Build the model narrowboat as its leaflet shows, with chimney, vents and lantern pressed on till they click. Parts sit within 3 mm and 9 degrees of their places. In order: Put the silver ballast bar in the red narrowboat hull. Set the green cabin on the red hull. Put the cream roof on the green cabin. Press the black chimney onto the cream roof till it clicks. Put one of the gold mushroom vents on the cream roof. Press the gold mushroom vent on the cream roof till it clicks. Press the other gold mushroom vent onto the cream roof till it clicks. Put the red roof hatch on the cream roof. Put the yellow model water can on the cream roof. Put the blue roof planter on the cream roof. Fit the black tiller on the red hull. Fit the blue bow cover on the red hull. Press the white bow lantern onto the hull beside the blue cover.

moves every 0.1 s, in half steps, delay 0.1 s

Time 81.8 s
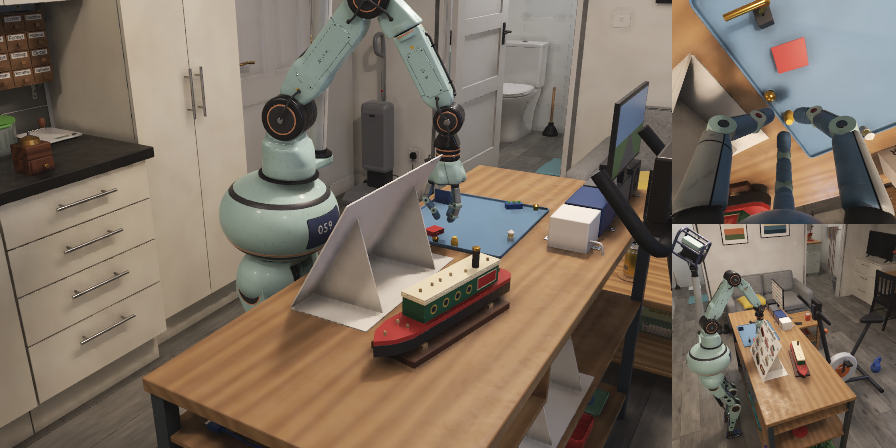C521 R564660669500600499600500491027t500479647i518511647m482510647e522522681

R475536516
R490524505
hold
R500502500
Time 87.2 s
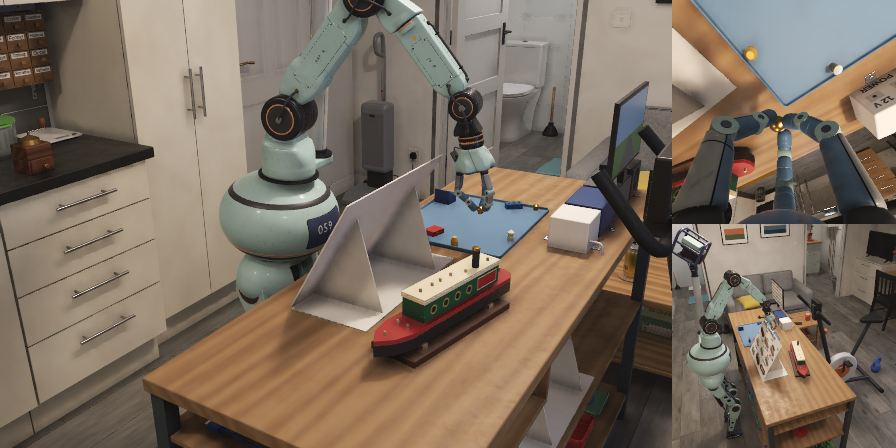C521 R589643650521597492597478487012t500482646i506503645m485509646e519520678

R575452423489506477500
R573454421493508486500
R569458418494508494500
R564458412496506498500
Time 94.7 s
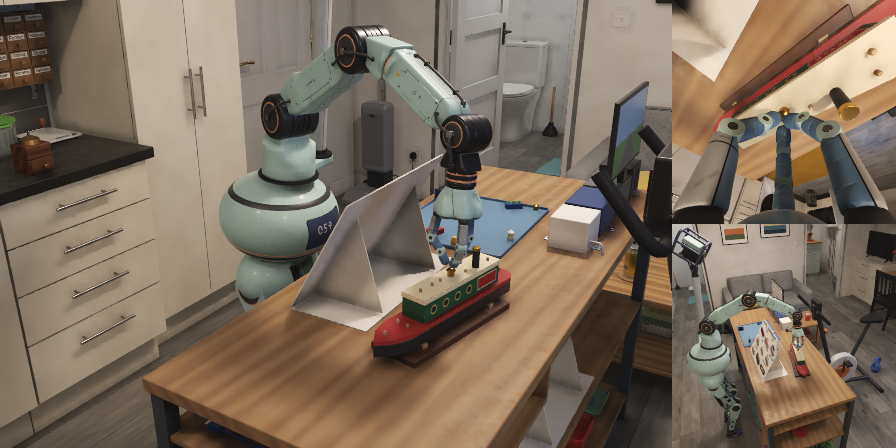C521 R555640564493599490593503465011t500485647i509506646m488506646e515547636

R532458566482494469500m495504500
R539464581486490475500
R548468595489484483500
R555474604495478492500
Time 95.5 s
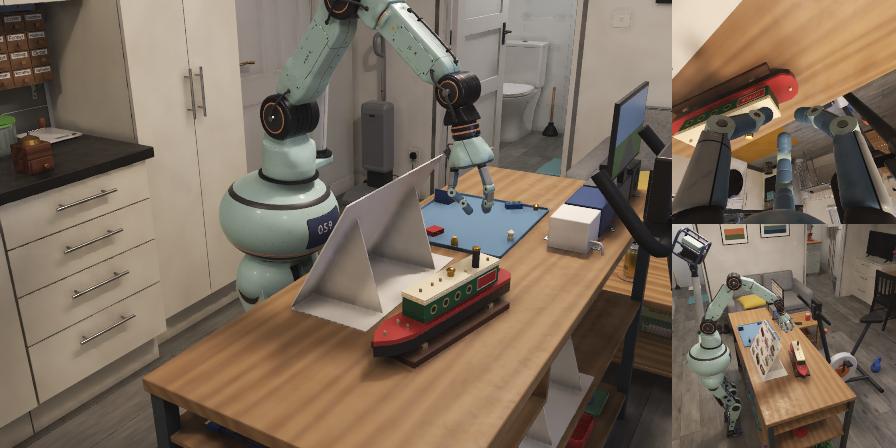C521 R577626603519596480597479491029t500477647i519511647m481512646e509520663

R559492612502468500500
R561496612502468498500
R559502610498470496500
R557508608493470484500
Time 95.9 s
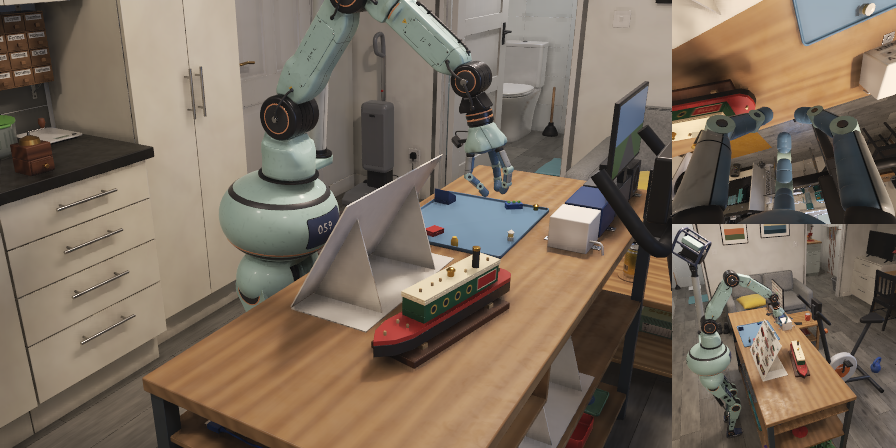C521 R591625630524596485596478517029t500477647i519511647m481512646e512517675

R555514608488470473500
R555518608490468475500
R557524608493468484500
R559530606497470490500
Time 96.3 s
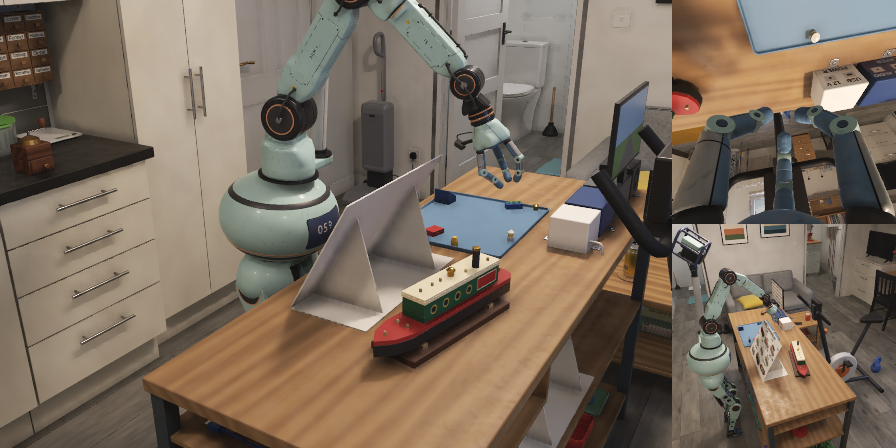C521 R604629654542589486585466540029t500477647i519511647m481512646e514516683

R559534606498470494500
R559540606498468498500
R557542604498468502500
R559546606498470502500
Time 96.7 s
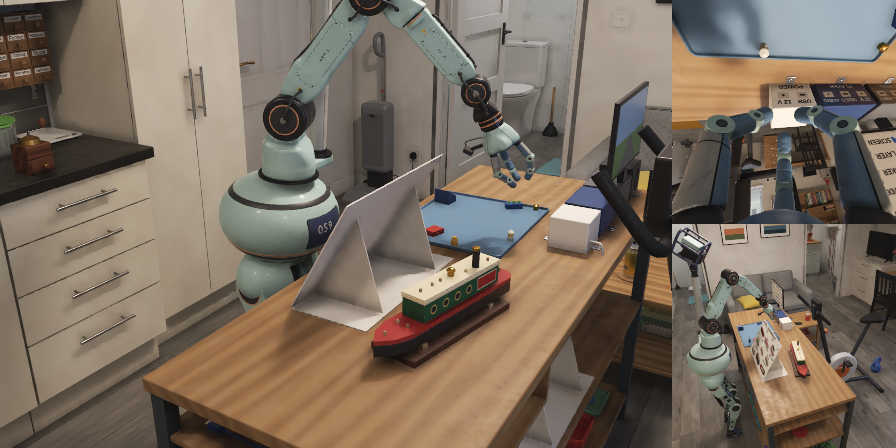C521 R615636675546589493574466557029t500477647i519511647m481512646e522520687

R559546604498470504500
R558548602499470510500
R556550598499472516500
R550550589500478524500
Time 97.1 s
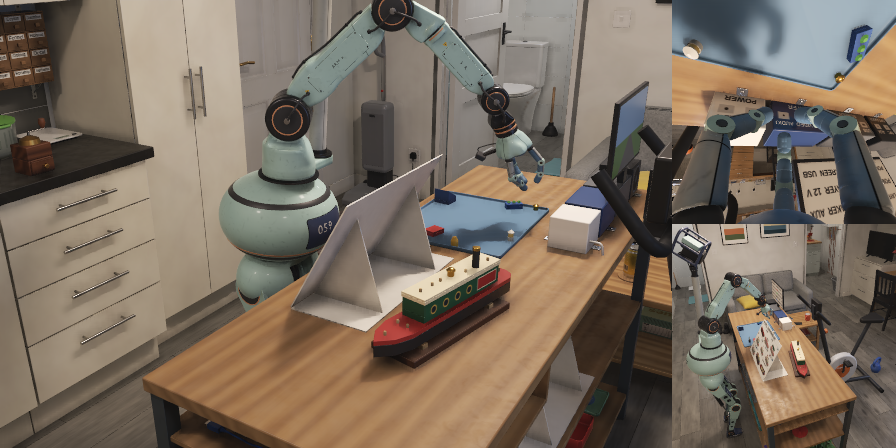C521 R629647700539592502561473575029t500477647i519511647m481512646e538533697

R545548579500484530500
R540544567500490532500
R534542556496494532500
R527536546494496528500
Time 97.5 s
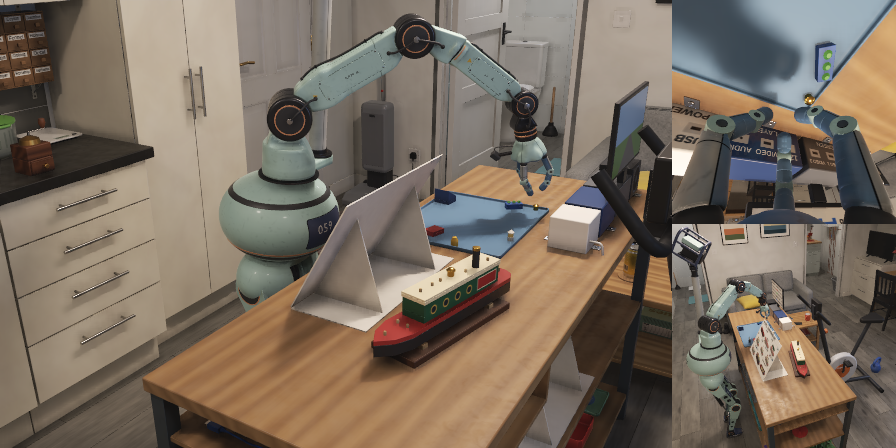C521 R637657715516599503559488580029t500477647i519511647m481512646e552553705

R522532537495498522500
R516524527497498516500
R511520519497498510500
R507520512500500504500
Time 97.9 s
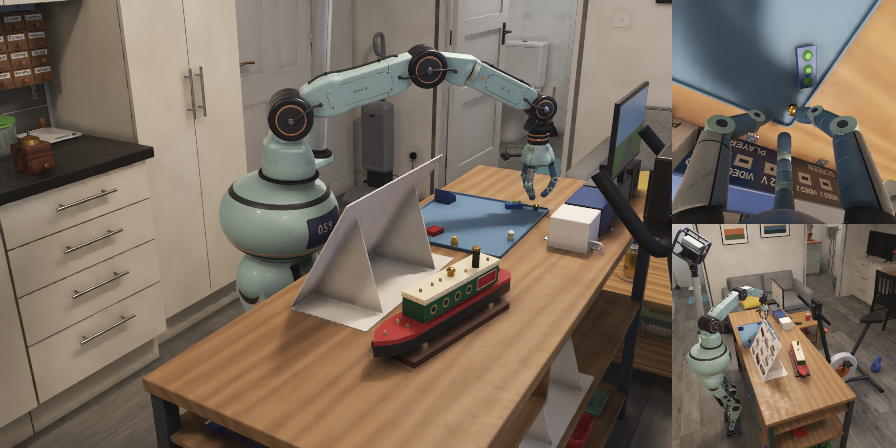C521 R640663721502600500558499581029t500477647i519511647m481512646e558571710

R504518506
R502510502500500500500
R502502500
hold
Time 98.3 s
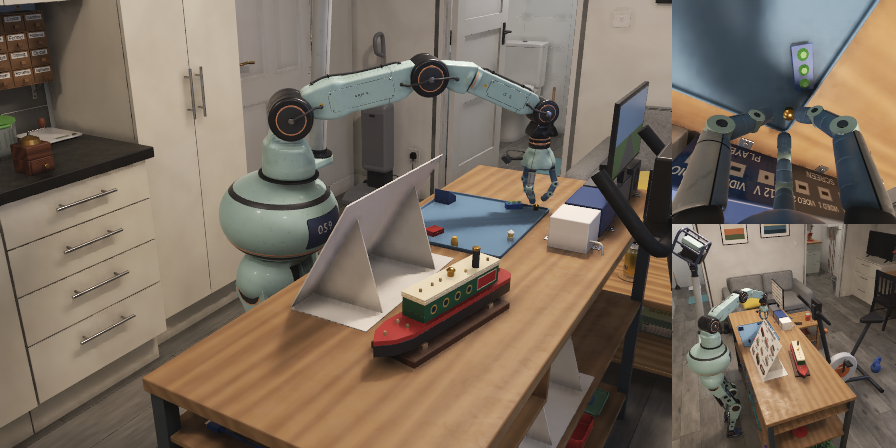C521 R641666722501600500558499581029t500477647i519511647m481512646e559574711

hold
R502508502
R502518504
R502526504
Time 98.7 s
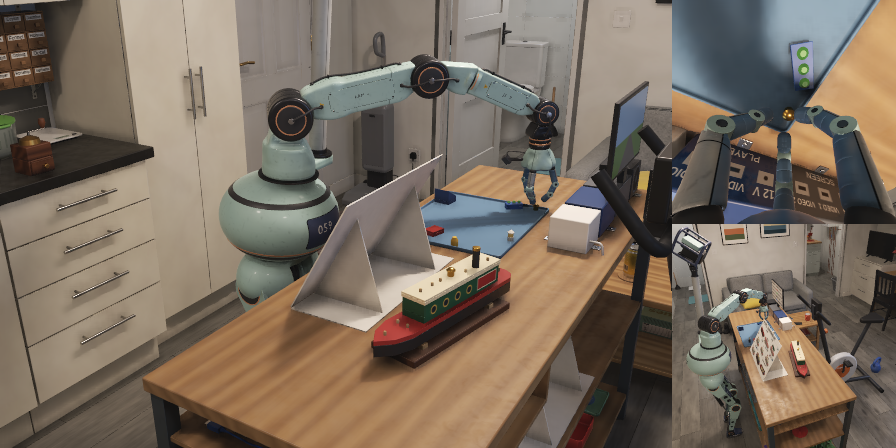C521 R641668723501600500558499581029t500477647i519511647m481512646e559576711

R502524500
R500520500
R500514500
hold
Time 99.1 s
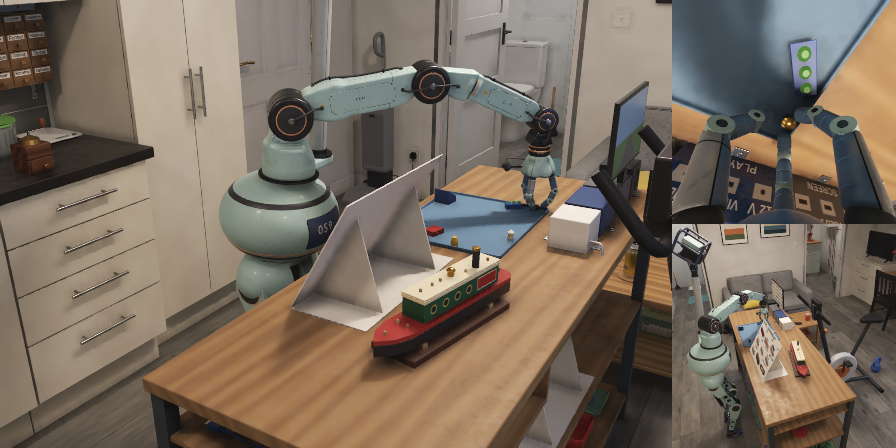C521 R641672723501600500558499581029t500477647i519511647m481512646e560578711

R500502500
Ri501501500
hold
Rt500506499i496499500m504497500
hold
Rt500505500i496498500
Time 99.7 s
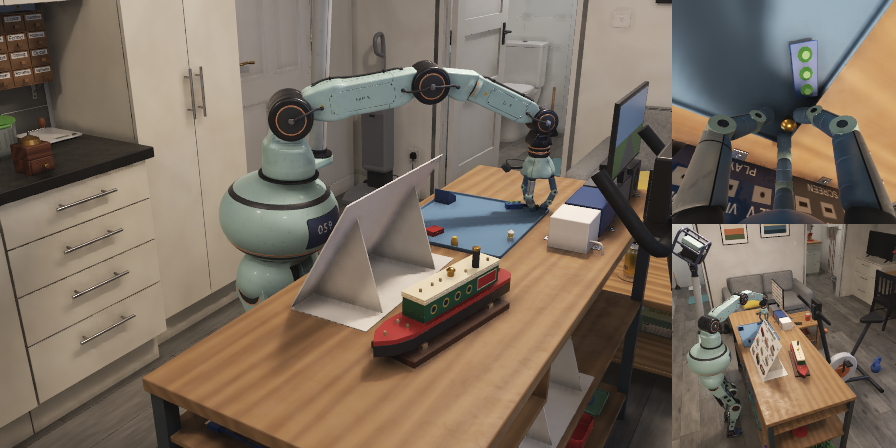C521 R641672723501600500558499581024t500480646i518510646m482510646e560579711

Rt500504500i496498500m504498500
Rt500504500i501500500m500501500
Rt500504500i501500500m500501500
Rt500504501
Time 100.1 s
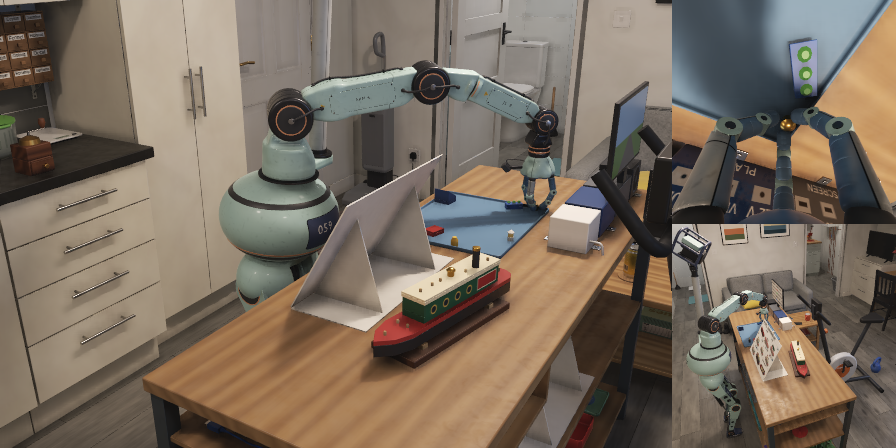C521 R641672723501600500558499581019t500486646i516509647m484509647e560579711

Rt500504501
Rt500505500
Rt500506500
Rt500502499i497499499m502498499
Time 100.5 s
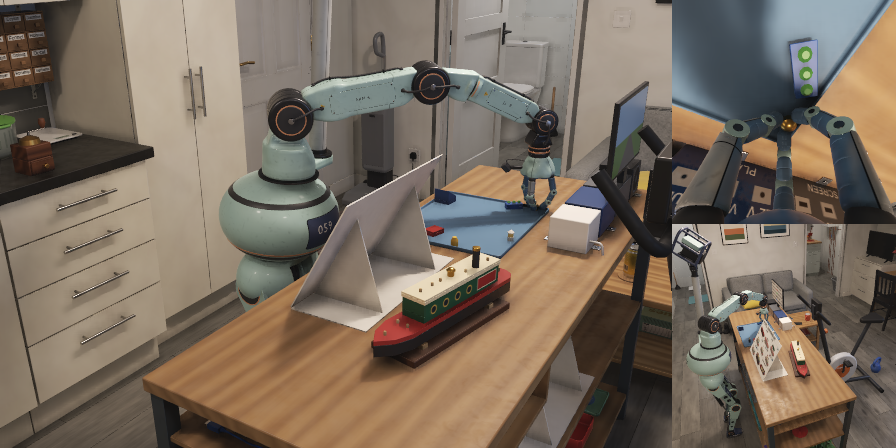C521 R641672723501600500558499581016t500491647i517509647m483510647e560579711

Rt500503498i493496497m507495497
Rt500504496i492496496m508495496
Rt500505497
Ri493497497
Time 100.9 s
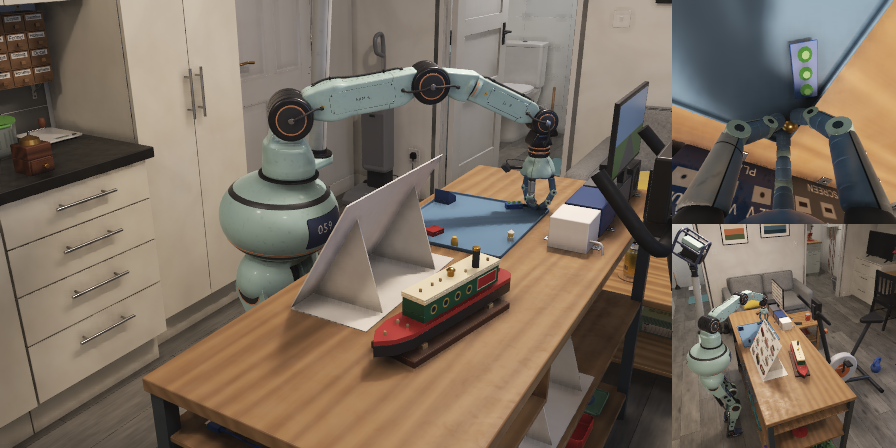C521 R641672723501600500558499581012t500493646i515508646m485508646e560579711

hold
Rm507498497
R500498500
R500492500
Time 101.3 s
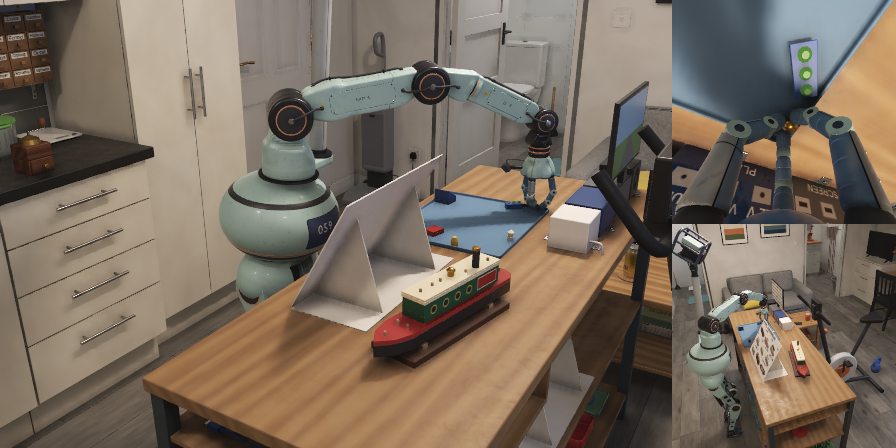C521 R641672723501600500558499581012t500493645i515508646m485508646e560579711

R500486500
R500476500
R500472500
R500482500
